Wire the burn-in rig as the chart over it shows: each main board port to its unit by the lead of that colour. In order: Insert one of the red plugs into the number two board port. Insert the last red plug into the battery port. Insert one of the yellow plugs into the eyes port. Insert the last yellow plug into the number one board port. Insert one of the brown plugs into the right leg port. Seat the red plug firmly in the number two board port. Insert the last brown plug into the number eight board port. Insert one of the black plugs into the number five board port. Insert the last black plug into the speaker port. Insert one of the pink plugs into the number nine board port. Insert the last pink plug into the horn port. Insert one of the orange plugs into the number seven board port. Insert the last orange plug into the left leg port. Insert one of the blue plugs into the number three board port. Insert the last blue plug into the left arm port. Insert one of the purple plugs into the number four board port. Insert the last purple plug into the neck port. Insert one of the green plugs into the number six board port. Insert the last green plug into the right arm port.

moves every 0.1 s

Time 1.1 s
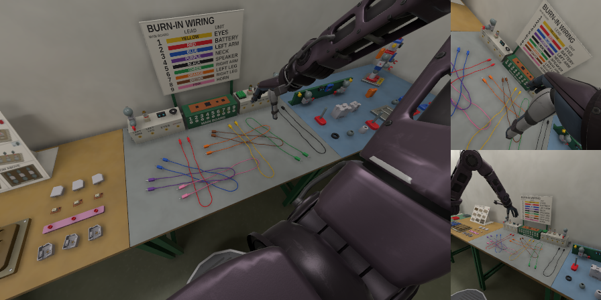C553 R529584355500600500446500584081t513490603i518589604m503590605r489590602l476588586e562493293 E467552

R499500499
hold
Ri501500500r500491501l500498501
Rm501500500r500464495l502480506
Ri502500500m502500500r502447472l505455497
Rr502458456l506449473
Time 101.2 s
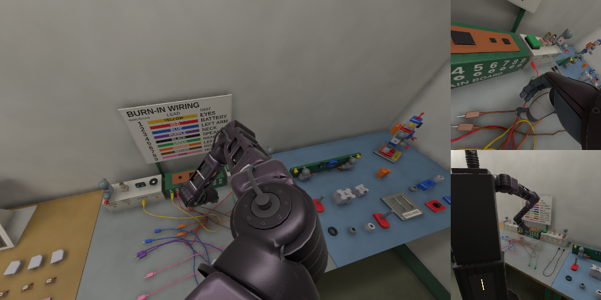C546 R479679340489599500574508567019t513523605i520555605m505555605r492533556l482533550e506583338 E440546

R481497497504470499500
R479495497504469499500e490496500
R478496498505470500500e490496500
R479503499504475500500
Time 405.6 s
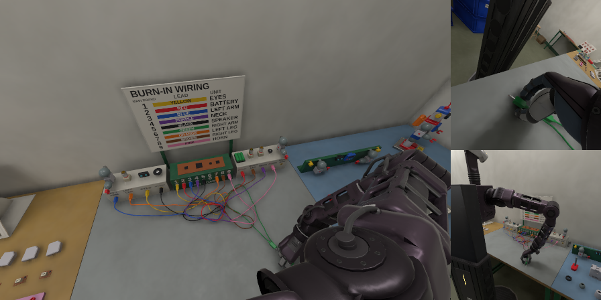C546 R555677282506599492420500441026t513520605i520559605m505559605r492533556l482532550e591572298 E472546

Rt500505500i500496500m500496501
hold
Rt500505500i500495500m500496500
Rt500505500i500495500m500495500
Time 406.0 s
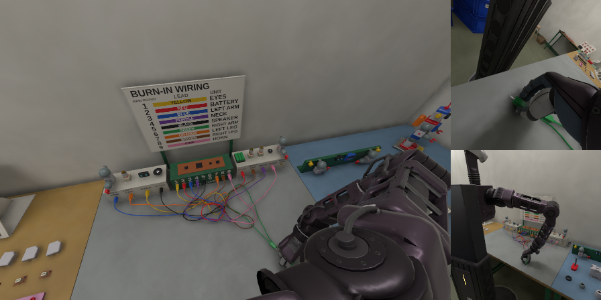C546 R555677282506600492420500441017t513525605i520554605m505556605r492533556l482532550e591572298 E472546

Rt500504500i500495500m500495500
Rt500504500i500495500m500496500
Rt500505500i500495500m500496500
Rt500500499i499500500m500496501
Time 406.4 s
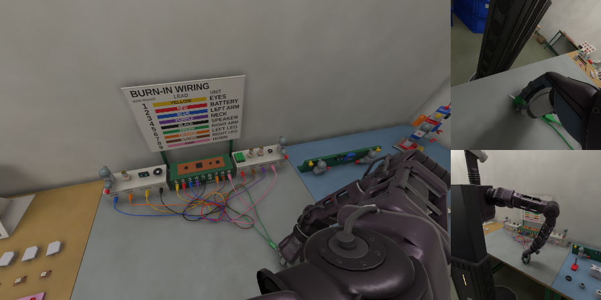C546 R555677282506599492420500441009t513529605i521550606m505551605r492533556l482532550e591572298 E472546

Rt500499500m500496501
Rt500508497i499495498m500499499r500500499l500500499
Rt501516495i499491497m499497497r500500498l501500498
R500501500500500500500t502521492i499490496m499494496r500500497
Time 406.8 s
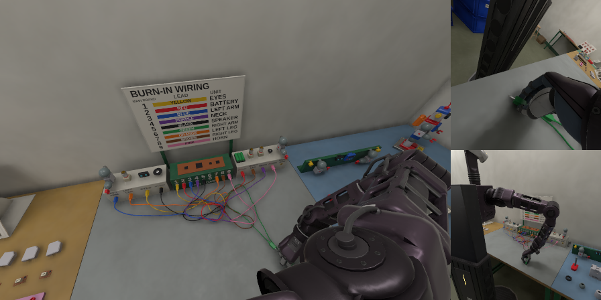C546 R555677282506600492420500441007t512530604i520549605m505551604r492533554l482532549e591572298 E472546

R499499500t503519493i498490497m499493497l501501498
R498491500500499499500r500500497l501500498
R496482501501497499500t502514495i498491497m500494498
R490472504504491496500t502511496i499491497m501495498r500500498l500500498
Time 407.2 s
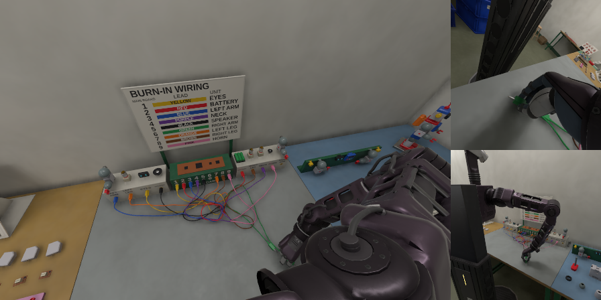C546 R554673282507600493421501438006t512531604i520549606m505550604r492533551l483533547e592569297 E472546

R484465507506484494500r500500498l500500498
R479464510509478492500t502512496i498491497m500495498r500500498
R477469513511474491500t503515495m499494498r500500498l500501498
R474475516514470491500t503517494i497490496m499493497r500501498
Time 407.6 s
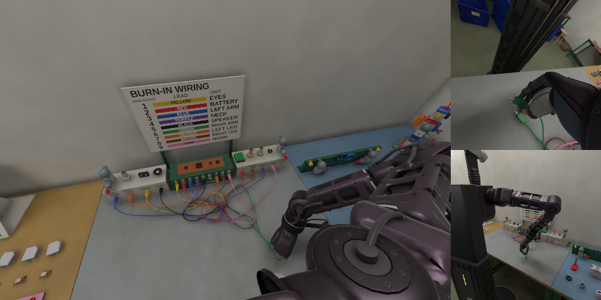C546 R547660287517598509444517419006t512531604i520549606m505550605r492533549l482533544e594564296 E472546

R473481518515469492500
R472485518514468494500i498489496l500501499
R471488517513467496500t503513496i499491497m500495498r500501499
R471491517511465498500t503512496i499492497
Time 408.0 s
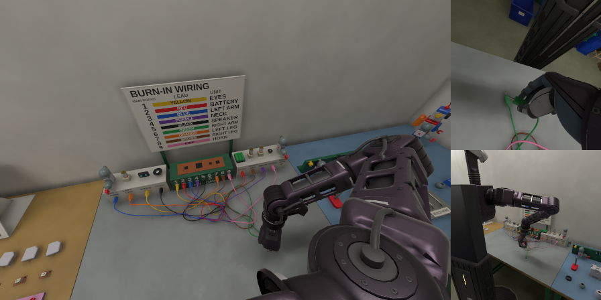C546 R536654294514593535485537408006t512530604i520549606m505550605r492534548l482535543e586567305 E472546

R472494518510465500500
R472496519508465501500r499501499
R473498519506465502500
R472499519504465502500e473500519
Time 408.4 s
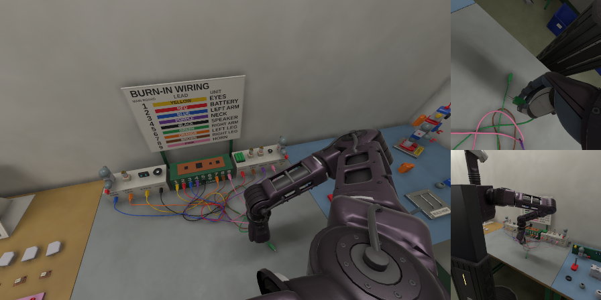C546 R525652302493589546528546415007t512530604i520549606m505550605r491535547l482535543e575571314 E472546

R472500520503464501500
R472500521502464501500
R471500521501464500500
R471501522499464500500
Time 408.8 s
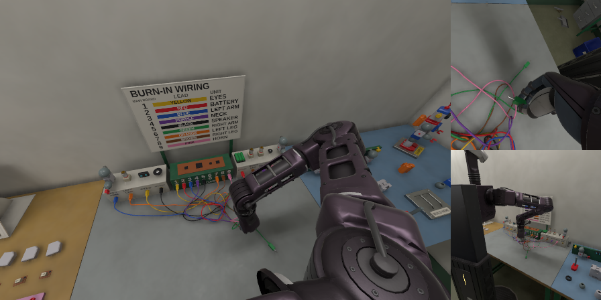C546 R513652311471588538564548439007t512530604i520549606m505550605r491535547l482535543e565570320 E472546

R469502523498464498500
R468504524497465496500e462496514
R465506524496466492500e453496515
R463509526496466489500t504512496i498491497m500496498r500501500e444498513
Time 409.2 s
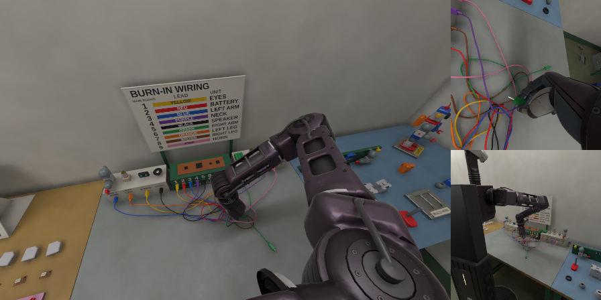C546 R501655320464592518588540473007t512530604i520549606m505550605r491535547l482535543e550569326 E472546

R461514528497467485500e433501509
R462517529498471484500t504513495i497490496m500495498e426499504
R466520529500477485500t504515495i497489496e433502498
R474517525501485489500t504517493i498488495m500494497e450507494
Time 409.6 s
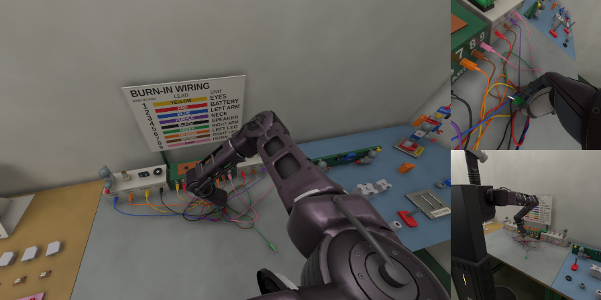C546 R488661331479598504598520506006t513530604i520549606m505550604r491536547l482535543e524568328 E472546

R487510514501492494500t504518493i498488495e475507495
Re492503498
R501500499
Rt503516494i498489495m500495498
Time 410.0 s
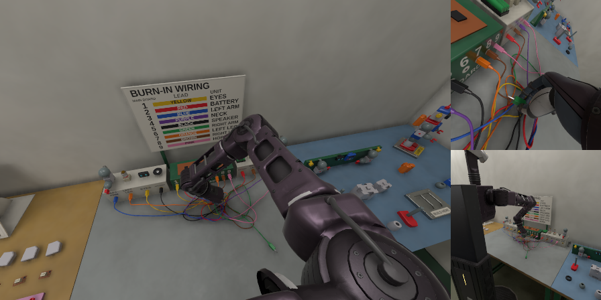C546 R486663334482598504598517511006t513530604i520549606m505549604r491536547l482535543e517570327 E472546

R499500500t503512496i498491496m500497499
R498500510500501500500
R497500523499502500500
R496499532499503500500
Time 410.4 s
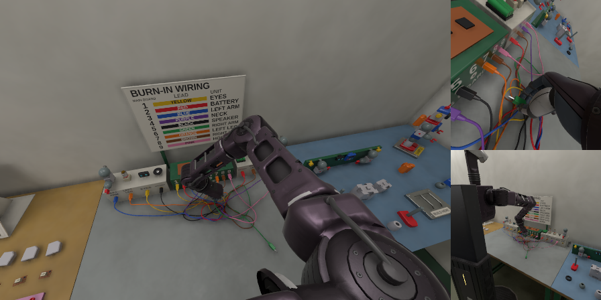C546 R485663340483598503598517509007t513530604i519549605m505550604r491536547l482535543e517571327 E472546

R495499534t503513496i499490497
R496499530500502500500t503515495i499489496m500495498
R497499524t503517494i498488496
R498500514t503518493i497488495m500494497
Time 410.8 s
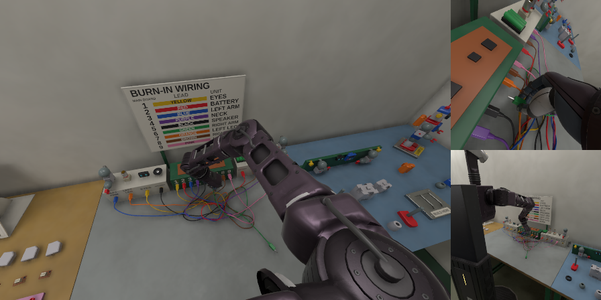C546 R484663351483598503598517506006t513530605i520549606m505550604r491536547l482535543e515573326 E472546

hold
Rt503513495i498490496m500496498
Rt503512496i499491497m500497499
hold
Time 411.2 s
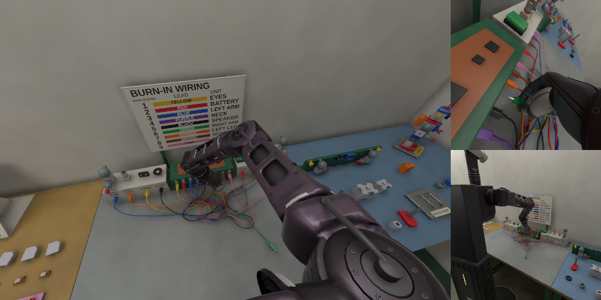C546 R484663351483598503598517506007t513530605i519549605m505550604r491536547l482535543e514574326 E472546

R499500501
R499504503501500500500
R498507505
R499507505502500500500
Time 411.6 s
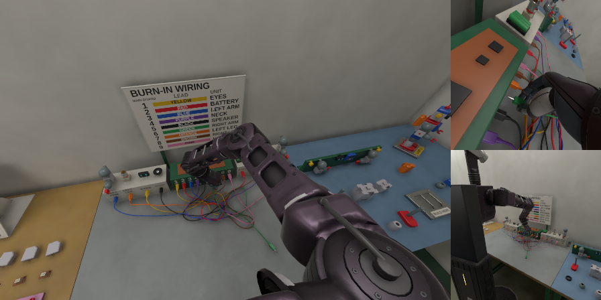C546 R484665353483598504598517506007t513530605i520549606m505550604r491536547l482535543e513575325 E472546

R499505504
R499503504
R498500505
R498499504
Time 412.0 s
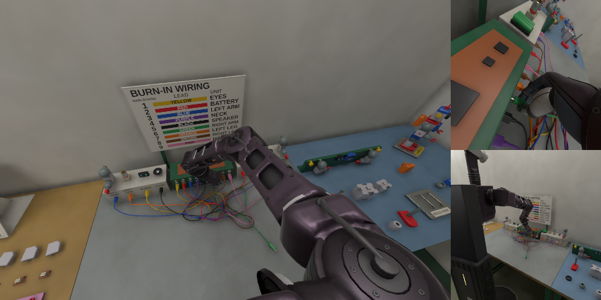C546 R483666355483598505598517506007t513530605i520549606m505550604r491536547l482535543e512577324 E472546

R498499504
R498500503
R498499503
R498499504t504514495i498489496m500496498
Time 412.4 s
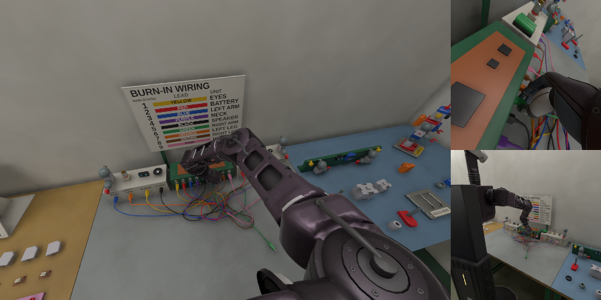C546 R483666357483598505598517506007t513530605i520549606m505550604r491536547l482535543e510578324 E472546

R498499504t504516494i498488495m500495498
Rt504517494m500494498
hold
Ri497488495
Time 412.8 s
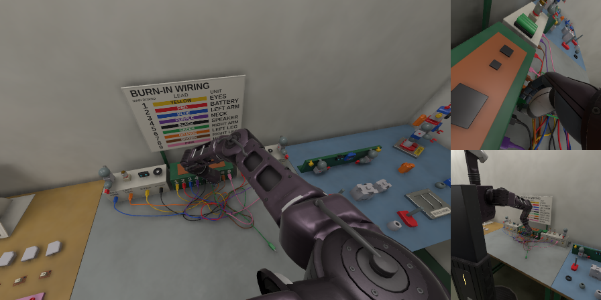C546 R483666357483598504598517506006t513530605i520549606m505550605r491536547l482535543e510578323 E472546

R499499501
Rt504519492i497486494m499493497
R499499500t506530484i496481490m499488493
R500499499t507537477i495477488m499484491
R499499500
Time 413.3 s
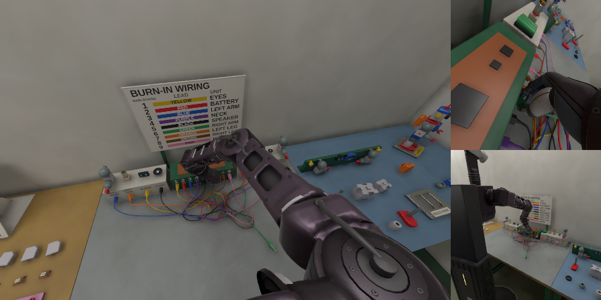C546 R483666357483598505598517507005t513531604i520548605m505549604r491536547l482535543e510578323 E472546

R499499502i495477487m499484491
R498499504t508536477m500483490
R496499506i495476487
R494499508
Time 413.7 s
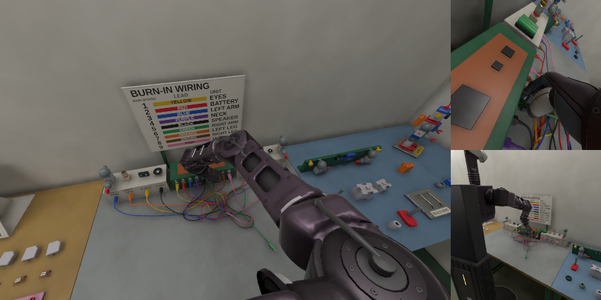C546 R482667359483598504598517506005t511532604i520549605m503550604r491536547l482535543e509579323 E472546

R493500508
R494499508501500500500
R494498508
R495498506
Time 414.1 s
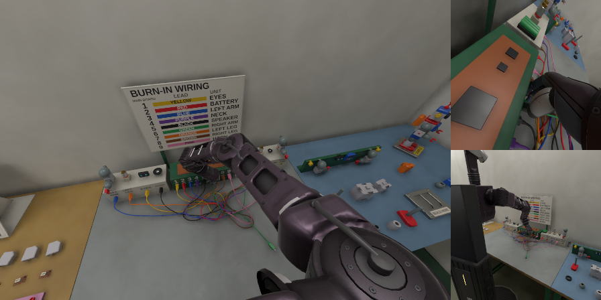C546 R481667360484599504599516506004t511533604i520549606m503550605r491536547l482535543e507581322 E472546

R497496506
R498497506t510534479i495474486m501481489
R498499507
Rt507536477i496478489m501482490
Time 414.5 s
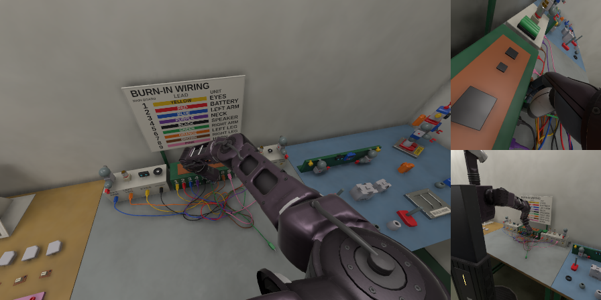C546 R481667360484599504599516506005t512532604i520549606m504550605r491536547l482535543e507581322 E472546

hold
hold
hold
R500499503
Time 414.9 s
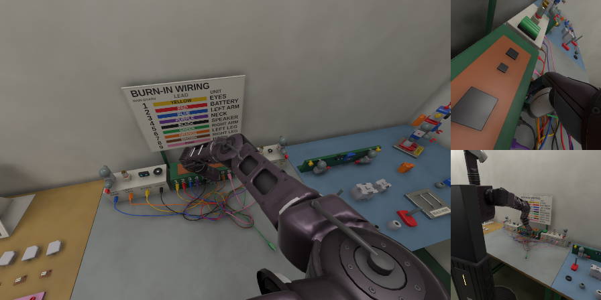C546 R481667360484599504599516506004t510533603i519549606m503550605r491536547l482535543e507581322 E472546

R501499500
R502499497
R502499495
hold
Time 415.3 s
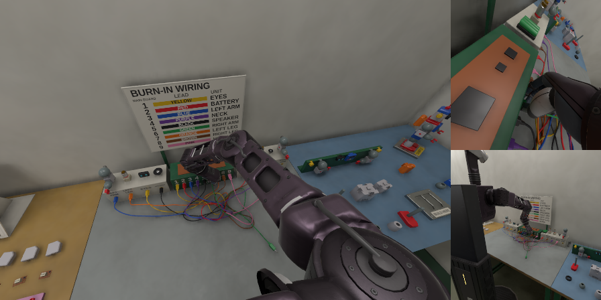C546 R482667359483598505598517506004t511532604i520549606m504549604r491536547l482535543e509579322 E472546

R502498496
Rt507537476i496477489m500482490
hold
hold
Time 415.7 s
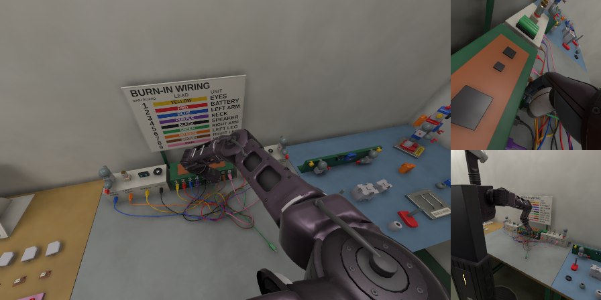C546 R483667358483598505598517506005t513532604i520549606m506549605r491536547l482535543e510579323 E472546

Rt505534479i496480490m498484491
Rt502519491i498490495m499492496r500498502l500500502
Rt499499499i499502499m499501499r500499504l501498506
Rt498492501i500506500m499506501r500499505
